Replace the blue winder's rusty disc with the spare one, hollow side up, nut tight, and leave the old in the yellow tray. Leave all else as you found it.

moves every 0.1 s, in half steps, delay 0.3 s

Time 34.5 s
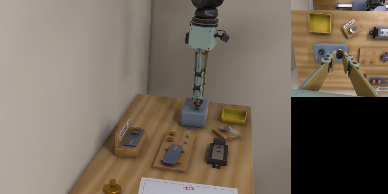C520 R554631635500600500475500403024e595450581

R500502500500414500500
R500500500500414500500
R500500500500414500500
R500500500500414500500
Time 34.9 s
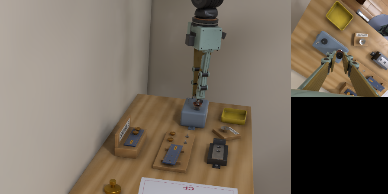C520 R554631635500600500536500407024e595450581

R500500500500416500500
R500500500500416500500
R500500500500416500500
R500500500500414500500
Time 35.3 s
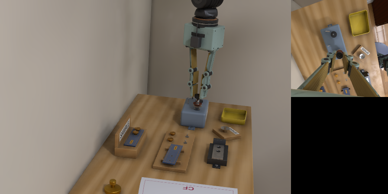C520 R554631635500600500584500446024e595450581

R500500500500414500500
R500500500500414500500
R500500500500434500500
R500500500500466500500
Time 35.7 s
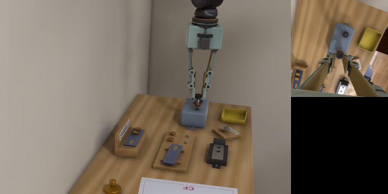C520 R554631635500600500600500506024e595450581

hold
hold
R500500500500502500510
R500500500500502500509
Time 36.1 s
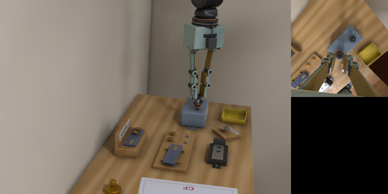C520 R554631635500600500590500543024e595450581

hold
hold
R500500500500504500500
R500500500500534500500
R500502500500566500500
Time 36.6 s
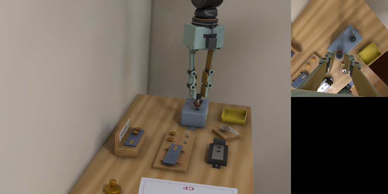C520 R554631635500600500591500542034e595450581

R500502500500582500500
R500500500500586500500
R500500500500586500500
R500500500500584500500
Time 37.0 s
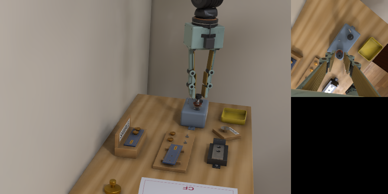C520 R554631635500600500598500519034e595450581

R500500500500584500500
R500500500500584500500
R500500500500586500500
R500500500500586500500
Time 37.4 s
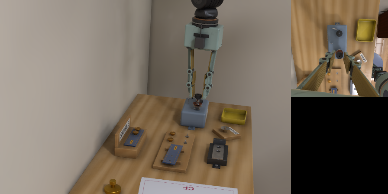C520 R554632635500600500591500458034e595450581

R500500500500584500500
R500500500500584500500
R500500500500586500500
R500500500500586500500
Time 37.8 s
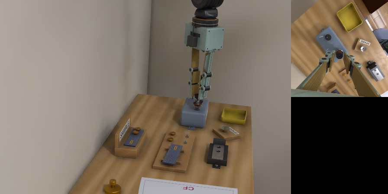C520 R554632635500600500549500413034e595450581

R500500500500584500500
R500502500500584500500
R499500498500584500500
R499500498500584500500
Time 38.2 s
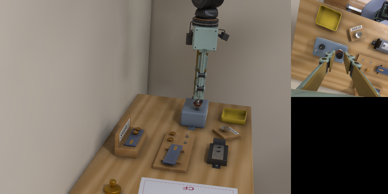C520 R554631635500600500488500401034e595450581

R500500500500584500500
R501500502500586500500
R500500500500586500500
R500500500500584500500
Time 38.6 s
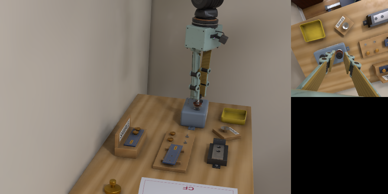C520 R554632635500600500433500426034e595450581

R500500500500584500500
R500500500498586501500
R500500500498586501500
R500500500500584500500
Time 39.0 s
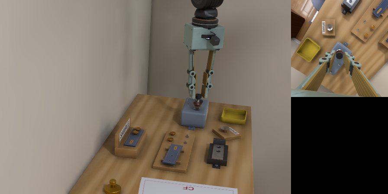C520 R554632635500600501402500479034e595450581

R500502500500584500500
R500500500500584500500
R500500500500584500500
R499500498500586500500
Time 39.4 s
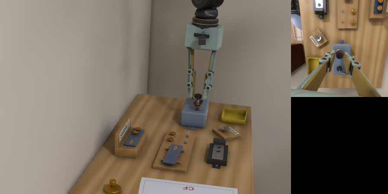C520 R554632635500600500409500540034e595450581

R500500500500586500500
R500500500500584500500
R500500500500584500500
R500500500500584500500
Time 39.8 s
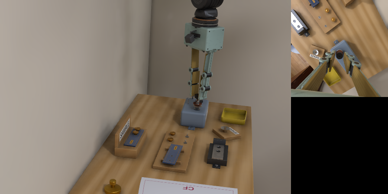C520 R554632635500600500450500586034e595450581

R500500500500584500500
R500500500500584500500
R500502500500586500500
R500500500500568500500
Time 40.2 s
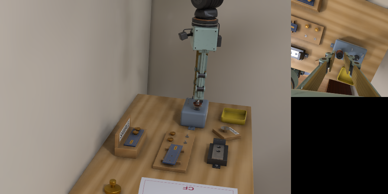C520 R554632635500600500510500600034e595450581

R500500500500534500500
hold
hold
R500500500500498500484
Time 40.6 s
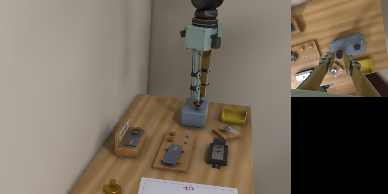C520 R554632635500600500563500578034e594450581

hold
hold
hold
hold
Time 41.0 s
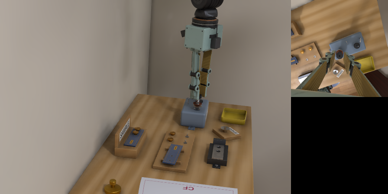C520 R554632635500600500565500576030e595450581

hold
R500500500500500500490
hold
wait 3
R500500500500466500500
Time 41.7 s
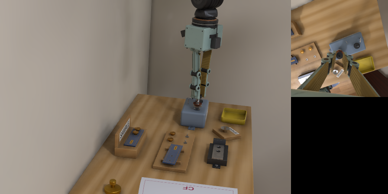C520 R554632635500600500565500576024e595450581

R500500500500430500500
R500500500500414500500
R500500500500414500500
R500500500500416500500
R500500500500416500500
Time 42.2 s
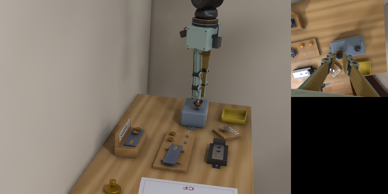C520 R554632635500600500545500589024e595450581

R500500500500414500500
R500500500500414500500
R499500498500416500500
R499500498500416500500
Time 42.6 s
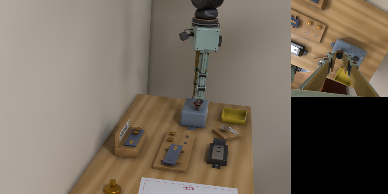C520 R554632635500600500485500599024e595450581

R499500498500416500500
R500500500500414500500
R500500500500414500500
R500500500500414500500
